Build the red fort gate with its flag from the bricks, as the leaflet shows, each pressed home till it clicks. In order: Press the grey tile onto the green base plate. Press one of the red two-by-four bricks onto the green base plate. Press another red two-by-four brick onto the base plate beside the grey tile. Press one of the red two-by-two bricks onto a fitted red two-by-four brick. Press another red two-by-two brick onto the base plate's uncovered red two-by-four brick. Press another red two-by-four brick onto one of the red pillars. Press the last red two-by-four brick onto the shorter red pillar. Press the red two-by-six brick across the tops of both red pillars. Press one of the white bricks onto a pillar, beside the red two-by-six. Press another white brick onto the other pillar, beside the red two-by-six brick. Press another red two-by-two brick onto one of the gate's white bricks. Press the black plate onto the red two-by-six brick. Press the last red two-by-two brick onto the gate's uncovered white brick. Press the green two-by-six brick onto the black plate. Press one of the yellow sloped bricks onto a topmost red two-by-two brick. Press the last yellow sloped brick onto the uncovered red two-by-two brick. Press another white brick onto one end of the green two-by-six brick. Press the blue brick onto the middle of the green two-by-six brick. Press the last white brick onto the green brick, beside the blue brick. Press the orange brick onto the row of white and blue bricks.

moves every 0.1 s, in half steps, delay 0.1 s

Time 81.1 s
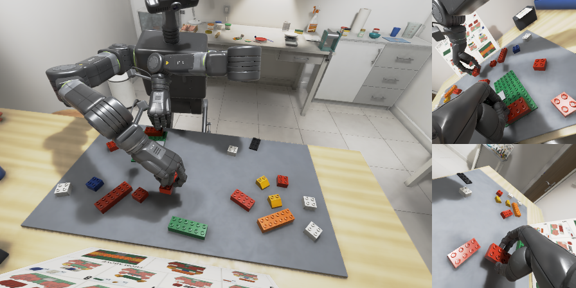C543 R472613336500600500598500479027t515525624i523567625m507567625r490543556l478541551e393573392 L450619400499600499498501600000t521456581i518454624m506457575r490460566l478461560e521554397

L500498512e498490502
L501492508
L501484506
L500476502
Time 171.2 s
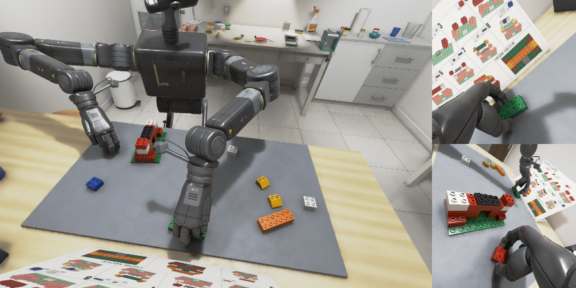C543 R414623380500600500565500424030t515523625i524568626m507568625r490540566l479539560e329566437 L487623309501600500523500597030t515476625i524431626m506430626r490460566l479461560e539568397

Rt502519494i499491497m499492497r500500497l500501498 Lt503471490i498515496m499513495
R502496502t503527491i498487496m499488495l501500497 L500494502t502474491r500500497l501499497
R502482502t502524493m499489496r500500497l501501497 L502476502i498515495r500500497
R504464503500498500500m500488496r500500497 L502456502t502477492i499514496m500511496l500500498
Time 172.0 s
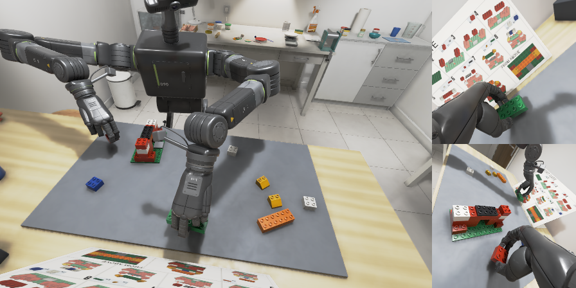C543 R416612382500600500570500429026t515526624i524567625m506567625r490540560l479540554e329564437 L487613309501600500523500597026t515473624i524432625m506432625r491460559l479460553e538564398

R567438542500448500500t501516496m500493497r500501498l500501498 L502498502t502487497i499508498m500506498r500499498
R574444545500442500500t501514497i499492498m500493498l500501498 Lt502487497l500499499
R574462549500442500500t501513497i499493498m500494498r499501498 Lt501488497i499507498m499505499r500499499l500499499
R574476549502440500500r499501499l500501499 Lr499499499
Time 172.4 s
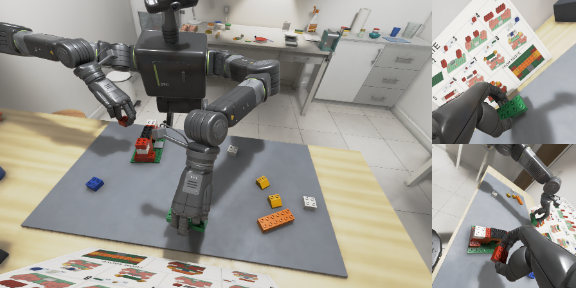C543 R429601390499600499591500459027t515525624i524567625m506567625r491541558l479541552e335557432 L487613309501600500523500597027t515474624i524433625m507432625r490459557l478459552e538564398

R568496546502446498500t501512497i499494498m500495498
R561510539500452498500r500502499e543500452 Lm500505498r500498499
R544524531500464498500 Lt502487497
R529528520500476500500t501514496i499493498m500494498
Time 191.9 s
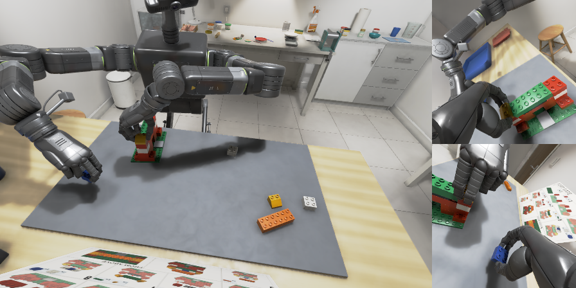C543 R416613339500600500592500460027t515526624i524567625m506568625r490543556l478542551e350567411 L445604370499600500600501506025t514474624i524434625m506433624r490457556l478459551e541566399

L502500502t500501500i500499500m499499500
L502496502t500501500i500498500m500498500
Lt500501500i500498500m500498500
L501494504t500506500i500494500m500494500r500501501l500501501e500492502
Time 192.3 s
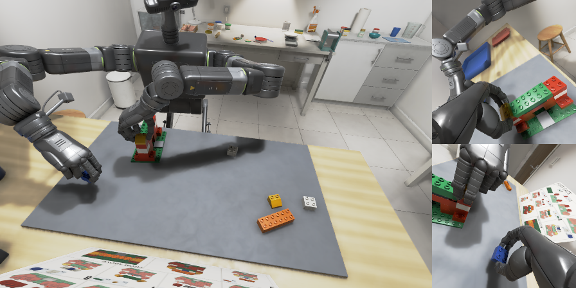C543 R416613339500600500592500460027t515526624i524567625m506568625r490543556l478542551e350567411 L445604370500600500600500505030t515477624i524432625m505431624r490457556l478459551e541565399

L501484504t500509500i500492501m500492501r500501502
L502474502t500506500i500495500m501495500r500502506l500501504
L502468502t500502500i500498500m501498500r500501504l501501503
L502464502500498500500t501499500l501501506
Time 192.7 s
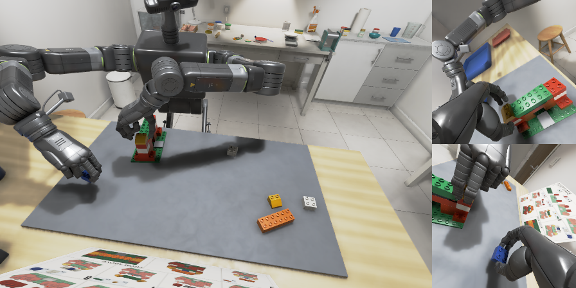C543 R416613339500600500592500460027t515526624i524567625m506568625r490543556l478542551e350567411 L445601370500600500600500505045t514484624i524424625m506424625r490459559l478460553e540563399

L508464499500492500500r500502503
L519468495500484500500l501500504
L536474489500470500500r500501503
L549478485500456500500e544472531
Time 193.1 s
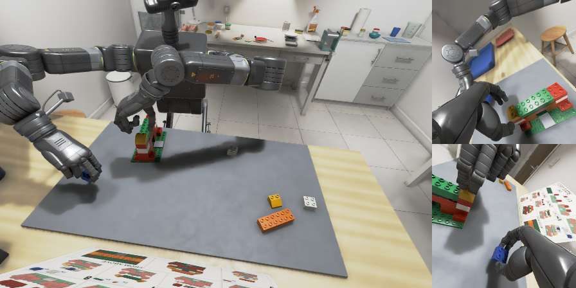C543 R416613339500600500592500460027t515526624i524567625m506568625r490543556l478542551e350567411 L447595369500600500599500511044t515483624i524424625m506424625r490461563l478461559e541560400

L561482482500446500500r500499501e549466535
L566484479498440500500r500499501e547464541
L568490477500438500500r500499501e543468540
L568494477500438500500
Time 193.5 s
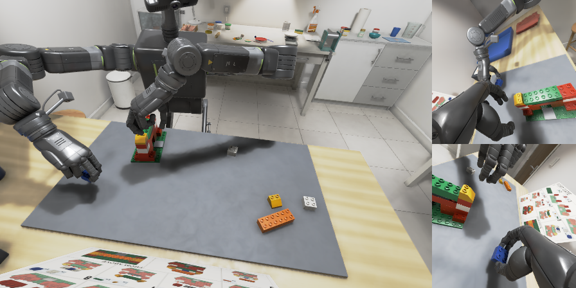C543 R416612339500600500592500460027t515526624i524567625m506568625r490543556l478542551e350567411 L458591365500600500590500544044t515483624i524424625m506424625r490460565l479461559e551554407

L566492477500438500500
L565500481500438500500
L568504479500436500500
L568506477500438500500
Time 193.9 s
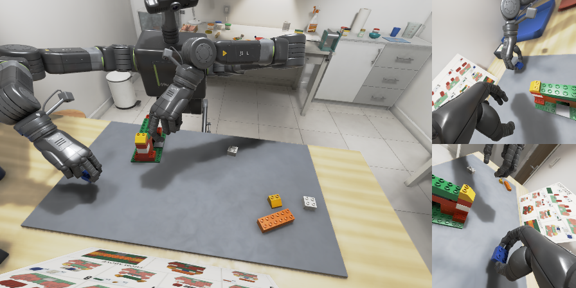C543 R416613339500600500592500460027t515526624i524567625m506568625r490543556l478542551e350567411 L471591360500600500563500578044t515483624i524424625m506424625r490460566l479461559e558549414

L566508477500438498500e508482517
L566512477500436498500e504482515
L566512479500436498500e501488508
L568516479500438500500e498496502
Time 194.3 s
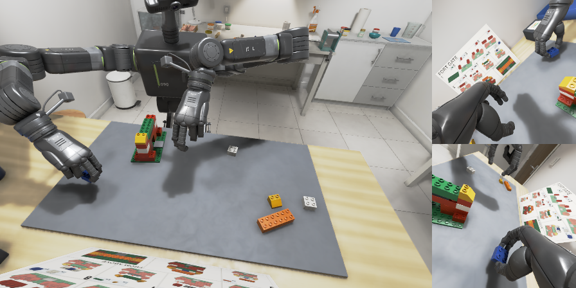C543 R416613339500600500592500460027t515526624i524567625m506568625r490543556l478542551e350567411 L485592355500600500523500597044t515483624i524424625m506424625r490460566l479461559e560545419

L566516477500438500500e496492501
L568520477500438500500e490494497
L566520479500438498500e487498490
L566520479500438498500e486500488
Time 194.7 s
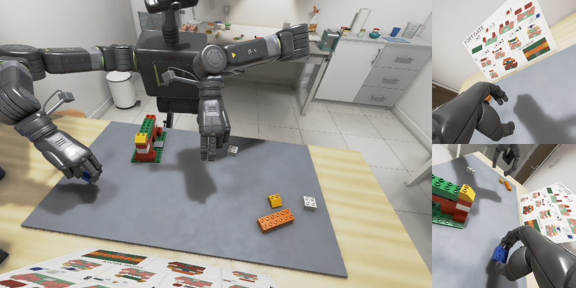C543 R416613339500600500592500460027t515526624i524567625m506568625r490543556l478542551e350567411 L498596350500600500480500598044t515483624i524424625m506424625r490460566l479461559e560544419

L566522477500438498500e484500486
L568524477500438500500
L566524479500438500500
L568526479500436498500
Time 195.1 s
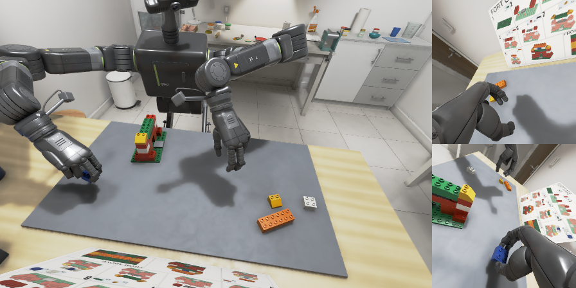C543 R416613339500600500592500460027t515526624i524567625m506568625r490543556l478542551e350567411 L512601345500600500440500580044t515483624i524424625m506424625r490460566l479461559e557545417

L566524479500438498500
L566524479500438498500e475514474
L566524479500438500500e475516474
L566524477498438500500e472524468
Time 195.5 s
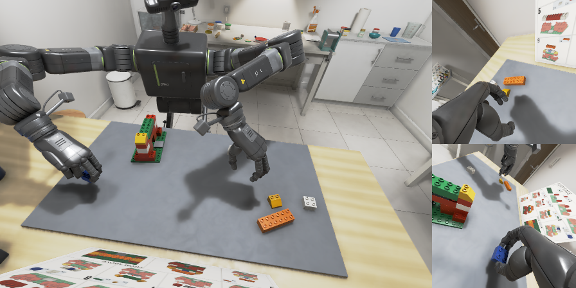C543 R416613339500600500592500460027t515526624i524567625m506568625r490543556l478542551e350567411 L525607340500600501412500547044t515483624i524424625m506424625r490460566l479461559e554548412

L566524477498438500500e472528468
L566524479500440498500
L561520480500444498500
L555522484500450500500
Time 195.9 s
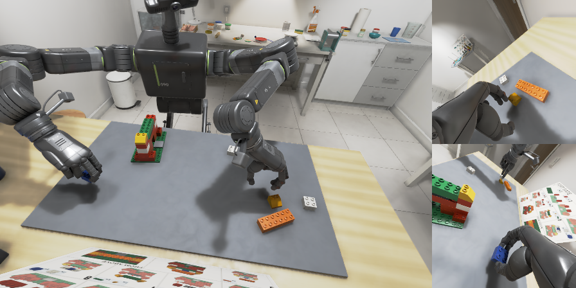C543 R416613339500600500592500460027t515526624i524567625m506568625r490543556l478542551e350567411 L539612335500600500400500505044t515483624i524424625m506424625r490460566l479461559e549552407

L540520488500462500500
L527518494500474500500
L512510498
hold
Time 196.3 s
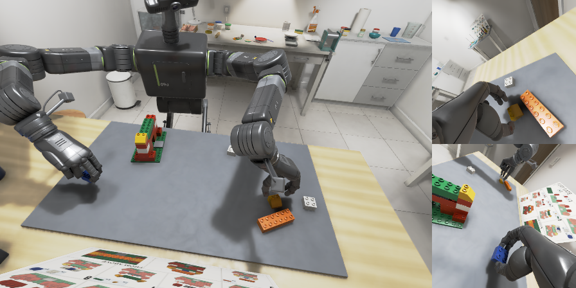C543 R416613339500600500592500460027t515526624i524567625m506568625r490543556l478542551e350567411 L547616332500600501403500477044t515483624i524424625m506424625r490460566l479461559e544559402

hold
hold
hold
L500510502
Rm500496499 L500520502498498500500
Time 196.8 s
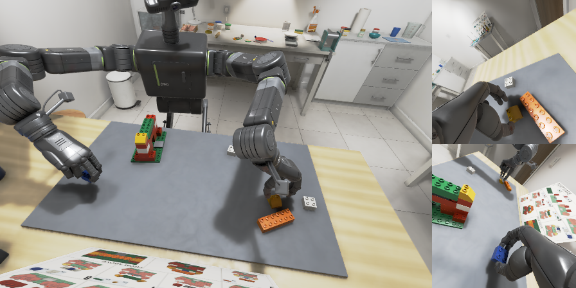C543 R416613339500600500592500460027t515526624i524567625m506568625r490543556l478542551e350567411 L548617331500600501403500475044t515483624i524424625m506424625r490460566l479461559e544560401

L500530502
L500526502t500498500i500502500m500502500
L500522502t500492500i500505500m500507500
L500512502t500490500m500509500
